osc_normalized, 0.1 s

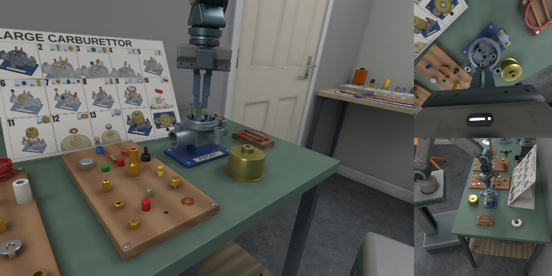R 520 -219 121, 0 0 -100, -80 -61 0, 7. Camera 236 237 243, 46 -81 -36, -85 -52 7

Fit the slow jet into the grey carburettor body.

[0.000, 0.000, -0.014, 0.000, 0.000, 0.000, 0.86]
